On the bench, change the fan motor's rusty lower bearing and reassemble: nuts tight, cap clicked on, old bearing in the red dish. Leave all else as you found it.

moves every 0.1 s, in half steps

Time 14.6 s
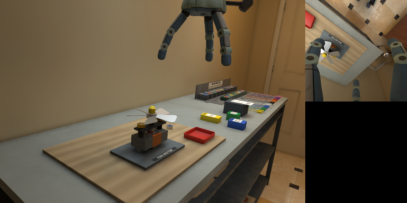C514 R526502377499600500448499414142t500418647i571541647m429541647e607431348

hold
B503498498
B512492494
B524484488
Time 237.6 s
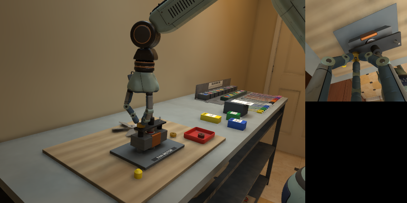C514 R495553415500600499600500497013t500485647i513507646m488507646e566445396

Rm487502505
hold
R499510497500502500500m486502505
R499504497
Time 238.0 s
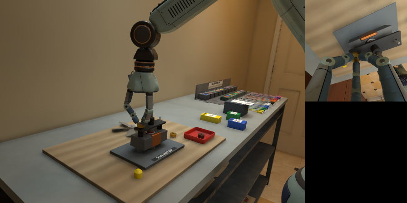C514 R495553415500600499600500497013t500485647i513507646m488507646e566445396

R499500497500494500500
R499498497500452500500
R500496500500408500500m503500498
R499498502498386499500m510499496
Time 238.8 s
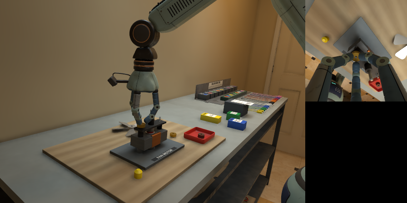C514 R495553414500600499525501597015t500485647i513507646m486508647e566445396

R500500500498380499500
R500502500498380499500
R500502500498380499500
R500500500498380499500
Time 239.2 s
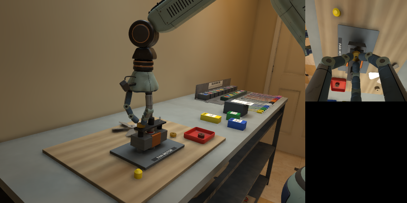C514 R495553414502600500440501580015t500485647i513507646m487508647e566445396

R500500500497378501500
R500500500497382501500
R500500500500382500500
R500500500500380500500
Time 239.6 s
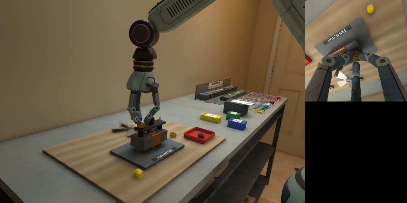C514 R495553414501600500400501504015t500485647i513507646m487508647e566445396

R500502500500382500500
R500502500498380499500
R500500500498378499500
R500500500500380500500
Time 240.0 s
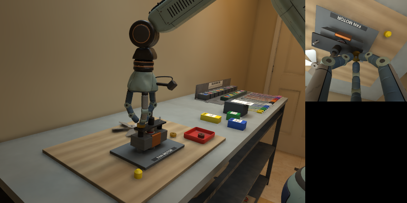C514 R495553414501600500434501424015t500485647i513507646m487508647e566445396

R500500500500380500500
R500500500498382499500
R500500500498380499500
R500500500499380502500
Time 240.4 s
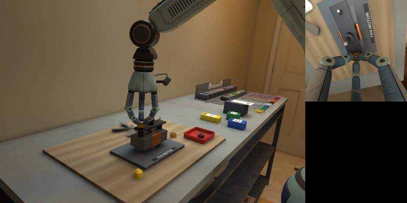C514 R495553414500600500517500401015t500485647i513507646m487508647e566445396

R500500500499380502500
R500500500500380500500
R500502500498390499500
R500508500498430499500
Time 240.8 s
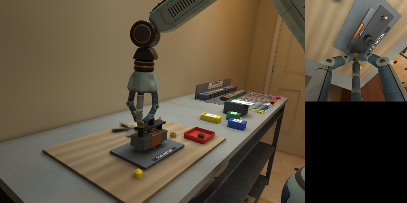C514 R495553414500600499584500446014t500485647i513507646m487508647e567445396

R500512500500484500500
R500512500502546501500
R498510499502594501500
R498510499500616500500i501501502m501499500
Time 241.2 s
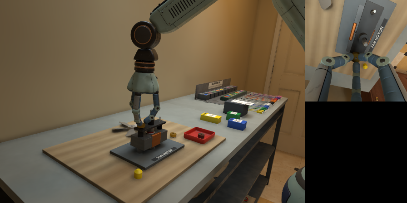C514 R495554414499600500564501423014t500485647i513506645m487508647e566445396

R498510499500622500500
R498510499500620500500i501502502
R498510499502622501500
R497510501502622501500i501503503
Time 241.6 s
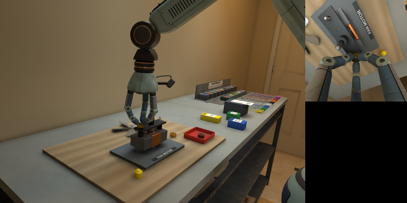C514 R495554414500600500481500402014t500485647i513506645m487508647e566445396

R499510502500622500500m501499500
R499510502501622498500i501504503
R499512502503624499500i502504503
R499512502503622499500i502504503m501498499
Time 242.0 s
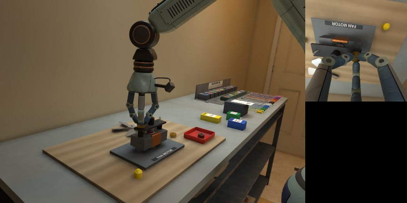C514 R495554414501600500407501463014t500485647i512506646m486508647e566445396

R499512502502624501500i503505503
R499512502503624499500
R501512503501624498500
R501512503501624498500i504506503m502498499
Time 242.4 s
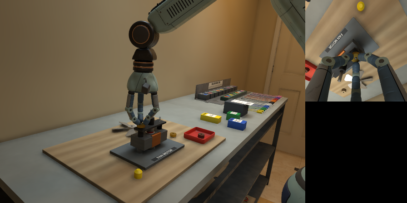C514 R494554414501600499413501549014t500485647i512506646m486508647e566446396

R501512503501624498500
R501512503501622498500
R502512501501624498500m502498498
R502512501501622498500i504507504
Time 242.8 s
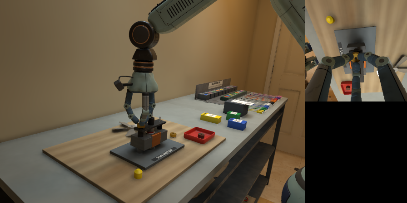C514 R494554414500600499473501596014t500485647i513505646m486508647e566446397

R502512501501622498500i504508504m503498498
R504512502501624498500i504510504m503497498
R500508500501622498500i501505501m502497499
R498506499501622498500i499499499m500496500
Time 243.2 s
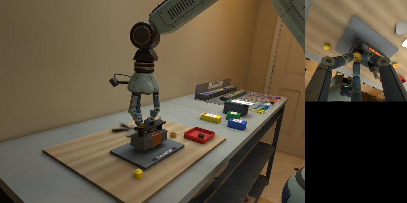C514 R495554414500600498558501581017t500486646i517513650m488508645e566446397

R497508501503620499500i497495497
R498508504502622501500i497494497
R499508502502616501500i496495497m500498500
R497508501501574498500t500497502
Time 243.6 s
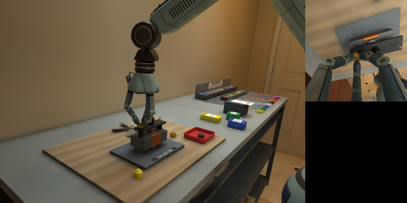C514 R495554414499600499600501502013t500487646i515507647m489508646e566445397

R497508501501528498500i497498499m499496501
Ri496498499m499496501
Rt500496502m498496501
R497504501500498500500t500496502m498496500
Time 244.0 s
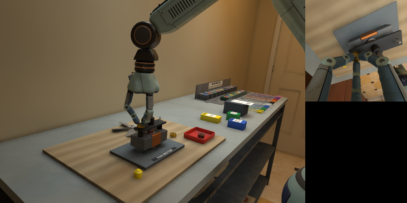C514 R495554414500600499600500497012t500486646i513506646m488508647e566445396

R497484501500482500500t500496502i497500499m498496500
R498458504500462500500t500490501i502503499m493499500
R506438510500434500500t500488500i510506500m490506500
R517436520500410500500t500492499i511506501m491508500
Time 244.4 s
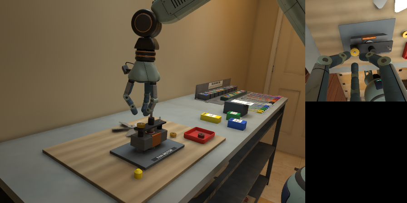C514 R495546415500600499597501526022t500477648i514508645m483506647e570443396

R527452536500400500500m495507500
R534470548498398499500
R539490556498396499500
R543508557500394500500
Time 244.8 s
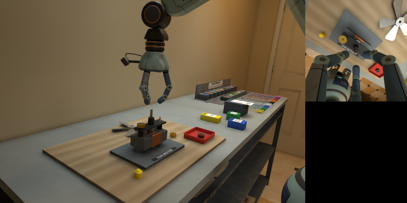C514 R503539427500600499543501590035t500474647i522513647m478513647e576440398

R543520557500396500500
R540528554500398500500
R538534553500396500500
R539538551500396500500
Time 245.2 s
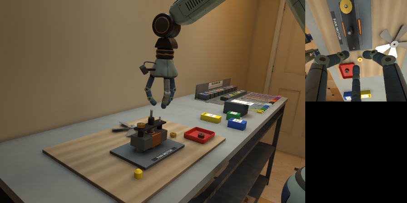C514 R512546439500600499468501595036t500474647i522513647m478513647e578440402

R537542550500394500500
R535544547500396500500
R533546546500396500500
R534548544500394500500
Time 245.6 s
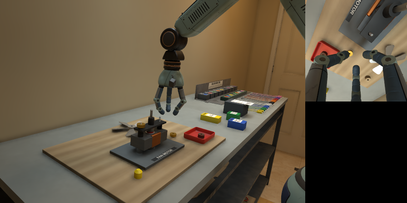C514 R519555449500600499411501545036t500474647i522513647m478513647e577442408

R533552541500396500500
R529554539500400500500
R522552531500408500500
R514546521500422500500
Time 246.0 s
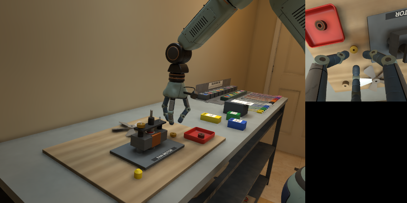C514 R525567457501600499403500476036t500474647i522513647m478513647e575446415

R509528509500456500500
R504510502500484500500
hold
hold
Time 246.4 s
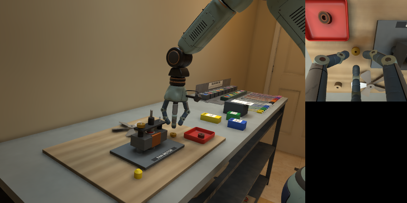C514 R525569458500600499407500463036t500474647i522513647m478513647e574448416

R500518500
R499538502502502501500
R499542502
R500536500
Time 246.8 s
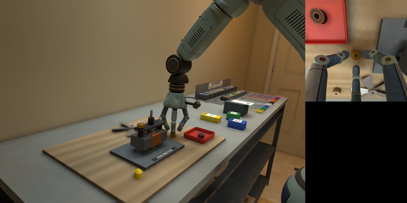C514 R525575458500600500407500464036t500474647i522513647m478513647e572451418

R500528500
R500522500
R500512500
hold
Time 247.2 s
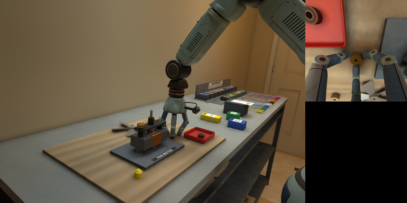C514 R525580458500600500407500464036t500474647i522513647m478513647e570453420

hold
Rt500506500i496498500m504497500
hold
Rt500506500i496498500m504497500
Rt500506500i495498500m505498500
